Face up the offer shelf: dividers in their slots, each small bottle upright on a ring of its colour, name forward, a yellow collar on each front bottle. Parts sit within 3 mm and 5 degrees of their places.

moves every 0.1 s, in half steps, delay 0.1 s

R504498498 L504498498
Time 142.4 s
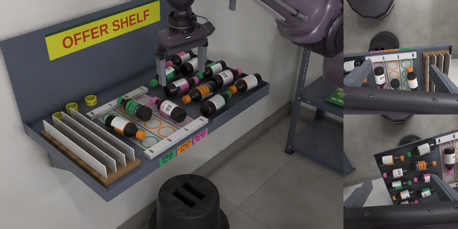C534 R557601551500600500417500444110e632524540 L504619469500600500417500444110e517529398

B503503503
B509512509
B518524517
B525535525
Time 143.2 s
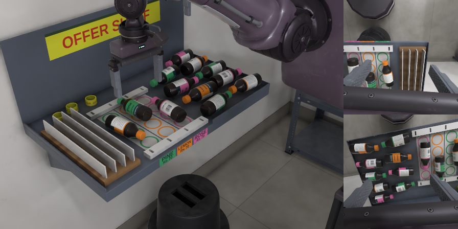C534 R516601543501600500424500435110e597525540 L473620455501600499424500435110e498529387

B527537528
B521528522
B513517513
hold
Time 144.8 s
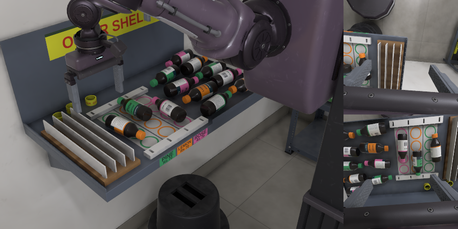C534 R491601534500600500429500429110e566524538 L455620442500600500430500429110e481530375

R502540499e495542498 L502540499e496540506
R503546501e494548501 L504548500e494542505
R505546502e495546503 L504546500e494540505
R507540501e495542498 L504538500e495538504
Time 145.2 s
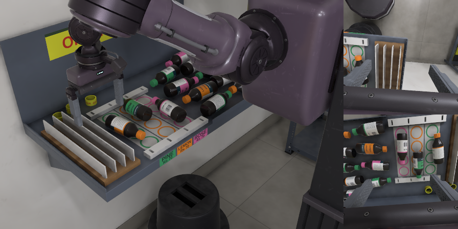C534 R490611534500600500430500429110e566533538 L454630442501600500430500429110e480537375

R506536499e496540495 L504536500e498538505
R504530498e494540492 L504530498e502536504
R504518498e494528492 L504516498e502526504
R504504498
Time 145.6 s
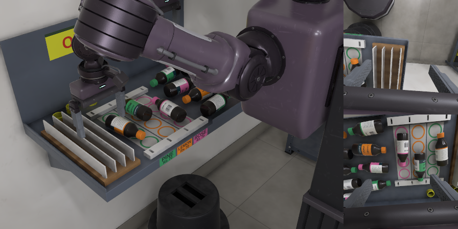C534 R490619534500600500430500429110e566541538 L454637442501600500430500429110e481546375

hold
hold
hold
hold
hold
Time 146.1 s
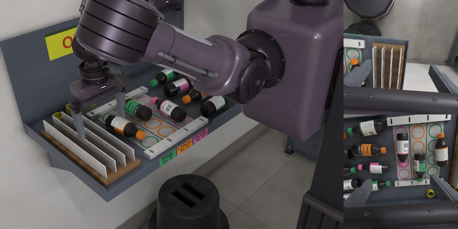C534 R490619534500600500430500429110e566542537 L455637442500600500430500429110e481548375

hold
L501500497503502501500
L500502496504504500500
L500502496504506500500
L499504494507506501500
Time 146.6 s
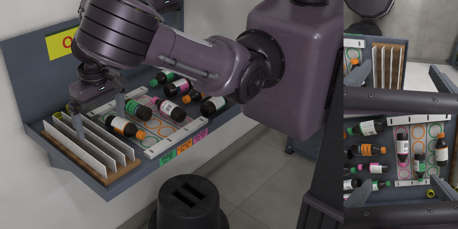C534 R490619534500600500430500429110e566542537 L454638442501600501429501430110e481549374

L500506496507508501500
L501508497509510500500
L502512499510512502500
L503514501512514501500e498538477
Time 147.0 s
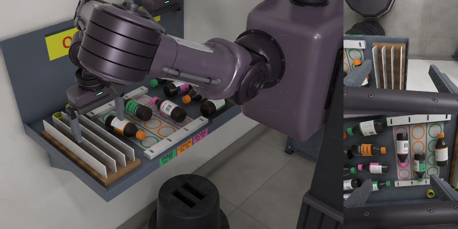C534 R490619534500600500430500429110e566542537 L453639441501600507424505435110e482553369

L504514505512518501500e495546476
L507516510514520502500e496548478
L512520516514524502500e493548481
L516520524515528504500e489552490
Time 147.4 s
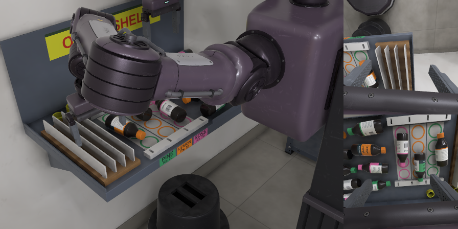C534 R490619534500600500430500429110e566542537 L453643443501599517416510446110e482562363

L517522532515530504500e485558492
L522520541516532506500e481562498
L525520548517536507500e478562506
L530516554516542510500e474562510
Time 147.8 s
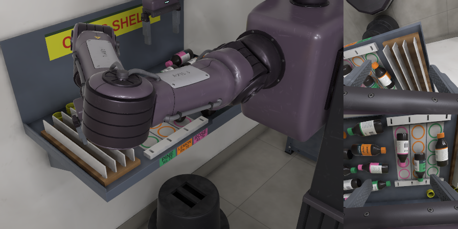C534 R490619534500600500430500429110e566542538 L457648450504596528406513469110e480574361

L536514561517544512500e471560523
L538510566516548515500
L539506568515550517500
Re494502496 L543504568513552518500e463540542
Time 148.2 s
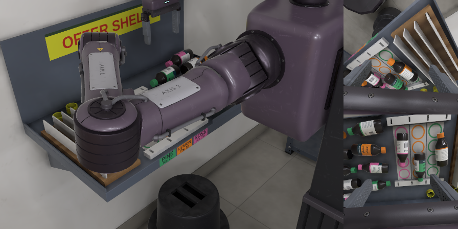C534 R490619534500600500430500429110e566542537 L464652463507592538400506504110e474586365

L545500567512554521500e461530549
L549496570511560528500e459522557
L548496564509558529500e461510558
L545494556508558531500e465498561
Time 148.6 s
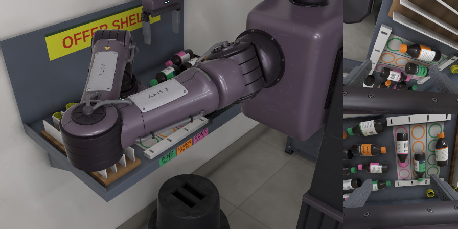C534 R490619534500600500430500429110e566542538 L473652478509590543411488544110e466593375

L541492549506558535500e468492562
L537494540504556536500e471480565
L532496534500554538500e474470561
Re493502499 L524496526498552538500e480464560
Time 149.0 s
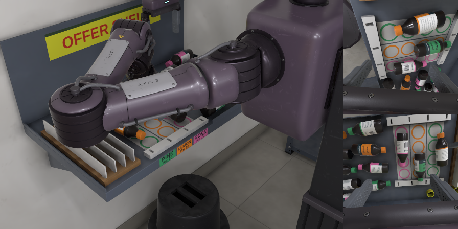C534 R490619534500600500430500429110e566542537 L481651489505590543445467576110e459590388

L517496521497552539500e486456553
L507496514495548540500e491454551
L498494510493544541500e495450551
L494494505493542541500e501448544
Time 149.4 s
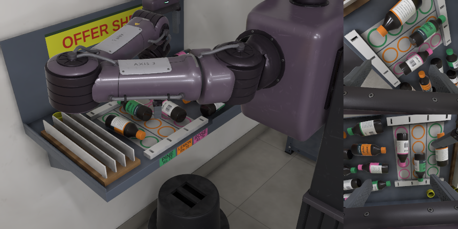C534 R490619534500600500430500429110e566542537 L484651494494591541491459591110e456581401

R504500500 L487494502492538539500e506444537
L482492500489534538500e507446534
L477488498489530536500e510450531
L476488496490526534500e512454525
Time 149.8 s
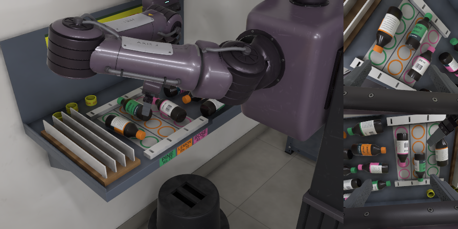C534 R490619534500600500430500429110e566542537 L481650495479590539530468590110e457569409

L475488494490524531500e515458522
L475488494489520528500e513462518
L477486493490516525500e512468516
L479488492492514521500e514470511
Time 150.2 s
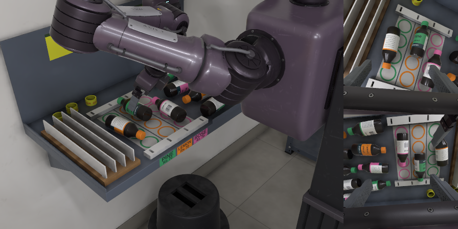C534 R490619534500600500430500429110e566542537 L474647494465586537552485584110e460559414

L484490494493510517500e510478511
L487490495495508513500e509484509
L492492497495506509500e507488506
L496494497498502505500e504494505
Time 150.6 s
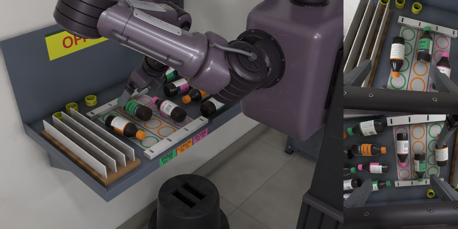C534 R490619534500600500430500429110e566542537 L470645493456583536560498580110e462554415

hold
hold
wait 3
L506498499
L506496499
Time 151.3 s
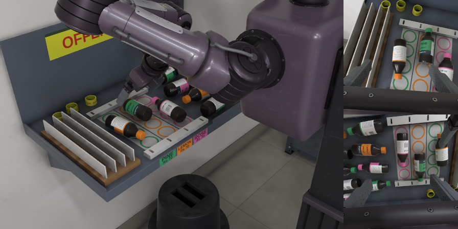C534 R490619534500600500430500429110e566542537 L469645492455582535561500579110e463552416

hold
L503498501
hold
L504500500
R504508498 L504508500
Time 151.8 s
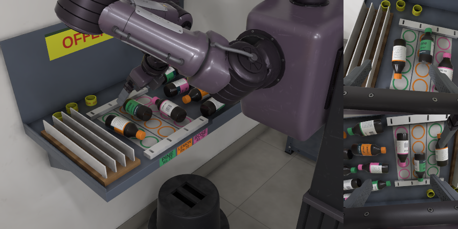C534 R490619534500600500430500429110e566542537 L469645492455582535561500579110e463552416

R504524498497502499500e490506498 L504520500498500501460
R502552499494502496500 L503546501498500501460
R501576497492502493500 L503572501500500500460e476552529
R501592497491504491500 L502582499e469578524
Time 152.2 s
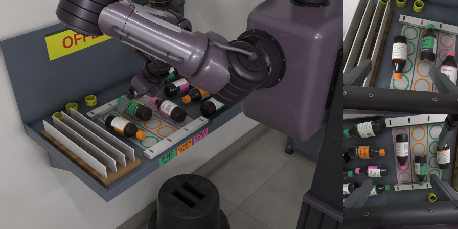C534 R490627533503600497429500430110e565544538 L469652492454582535561500579110e462555419

R498596496492506493460 L502578499500500500460e471582514
R502598495492506493460 L504554498500500500468
R504596494490504494460 L504528498
R505590496490504494500 L504510500
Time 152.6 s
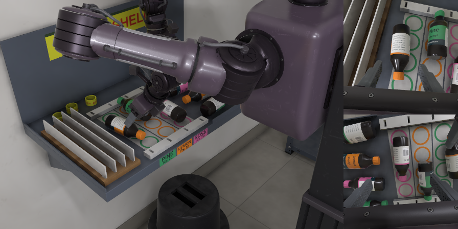C534 R489649533509599490426500433106e558557542 L469667492455582535561500579062e457569424

R504584498492504493460
R501558497496502495473
R502532499497502499500
Re493522499
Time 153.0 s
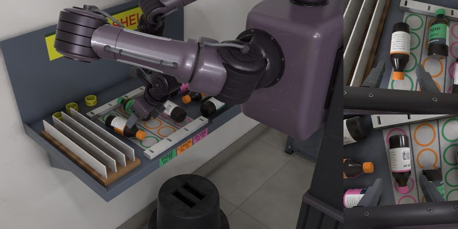C534 R489665532514598485425500434070e552569542 L469668492455582535561500579058e456570424

R504500500500500500500
R504498500
hold
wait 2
L504498498
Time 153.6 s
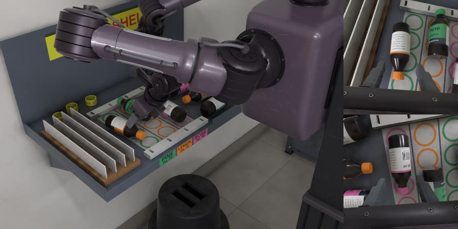C534 R489666532514598484424500435058e552571542 L469668492455582535561500579058e456570424

hold
R506496499
hold
hold
hold
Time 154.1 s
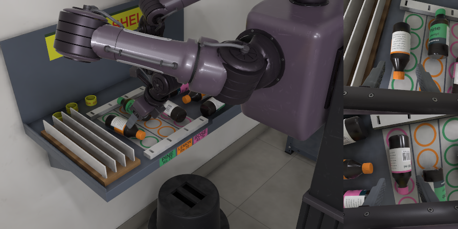C534 R490666532514598484424500435058e552570542 L469668492455582535561500579058e456570424

R504508498 L499504503
R505520496 L492514506500498500500
R507538492 L482530513e492538497
R509554491 L476544520e490550494
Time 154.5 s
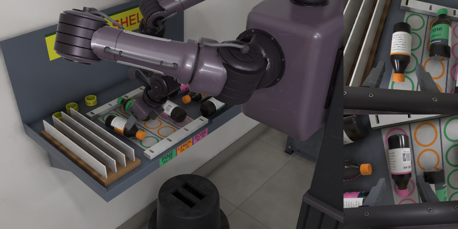C534 R490669532514598485424500435058e552572542 L468671493454582534561500580058e456571424

R511558490e493552503 L475550521
R511552490e495550504 L478544519e495538503
R511534495 L488526512e495532498
R507514497500500500486 L495510504501500502485e499520494
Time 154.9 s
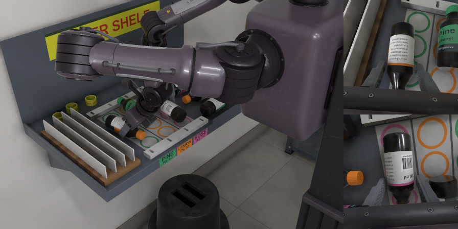C534 R491681530514598484424500435058e551581544 L462681498454582534560501580058e455581424

R505502497 Le500510496
R504500498 L502500499
hold
hold
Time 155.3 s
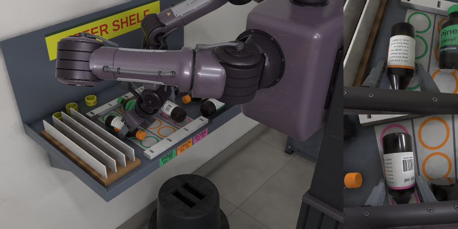C534 R491682529514598484424500435049e551582544 L461682498454582534560501580053e454584423

R503500501501500502492
hold
R504500500500500500500 L504498500500500500493
R504500500500500500504
hold
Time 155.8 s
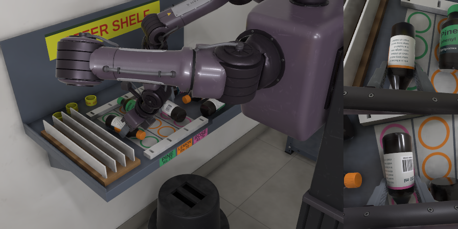C534 R491682529514598484424500435047e551582544 L461682498454582534560501580048e454584423

hold
R503488501 L507490497
R502478504 L512480492
R499472503 L514474491502500499500
R503470501498496505500 L518472491502498495500
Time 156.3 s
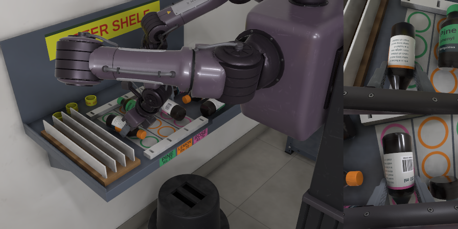C534 R491680530514598485424500435048e551581544 L462680497454582534561501580047e454583422

R506472495499490521500 L521468499505494482500
R513476490500482538500 L528464507508488465500
R518474482503476554500e604504583 L538458511511484448500
R517468479507470565500 L545452510510480438500
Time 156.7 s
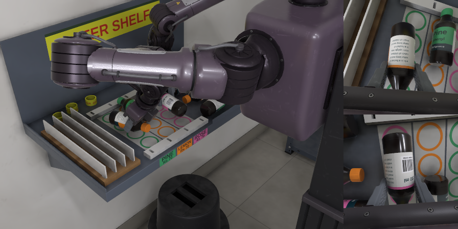C534 R492675529500599485431489429048e561577553 L466674497466587535556489582047e454581415

R517464474511468570500 L547450511506478433500
R519460471517468572500 L545448512501476428500
R520462473523472571500 L545450510495474429500
R521466474526474569500e608538522 L545456510491476429500e500502500
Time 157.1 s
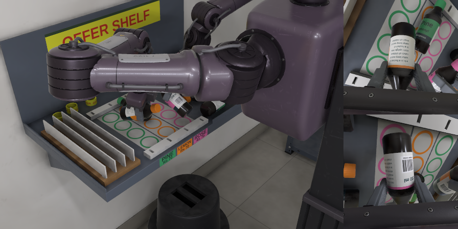C534 R495668524452587489462468413048e588580568 L476664499506593537528463589047e455581404

R520474477527480560500e588544513 L539470508488480437500
R519482480525486552500 L534484506487484449500
R518488482525488548500 L531492505485486454500
R516488483527492547500e539576493 L531494505482488453500
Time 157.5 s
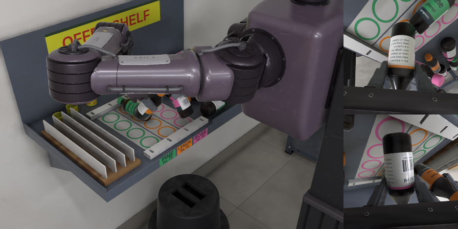C534 R499662519419559493490475404048e608590571 L485657501543584532496466594047e455582404

R517486485530494548500e532594485 L533492504479488452500
R519488489528496544500e525590479 L532492502477490451500
R514490493520500533500e514564482 L529492501477492456500
R508492494514500520500e507542486 L523500502479494466500
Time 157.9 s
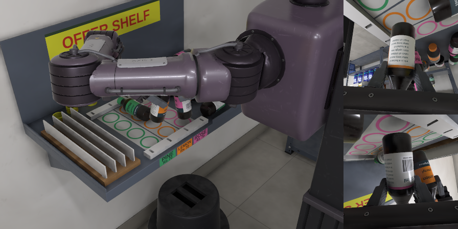C534 R503660516404530498500494400048e617608568 L491656502569568525478487597047e454587410

Re503520492 L513518500489498481500
R503500496 L506530499
R501510497 L504532498
R501516497 L501526497500498500500
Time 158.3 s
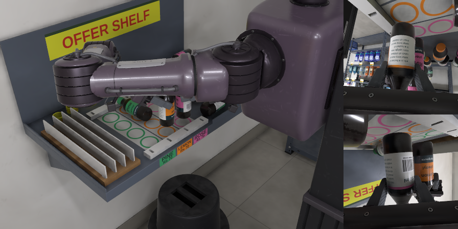C534 R504660516402521500500500400048e618613566 L494659503579557521475500597047e454591415

R503508496
hold
L504498498
L504498498
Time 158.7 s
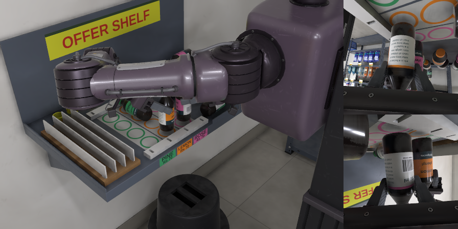C534 R504662515402521500500500400048e617615566 L494663503579557521474500596047e454592416

R502498499
hold
R499500498 L501498497
hold
hold
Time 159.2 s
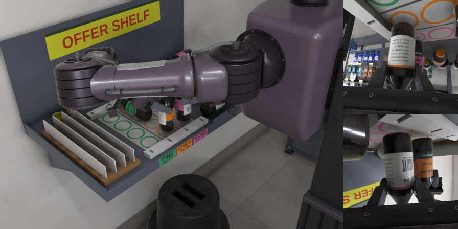C534 R503662515402521500500500400048e617615566 L494663503579557521474500596047e454592416

hold
R501500497 L499500498
R501504497 L498504496
R501510497 L501510497
R501514497 L502514499
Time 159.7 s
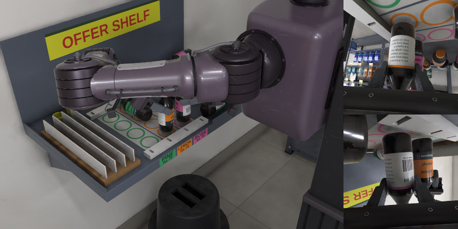C534 R503663515402521500500500400048e617615566 L494664502579557521474500596047e454593416

R502512499 L502510499
R502508499501502502518 L502506499500500500518
R504504498
R504500498500500500500 L501500497
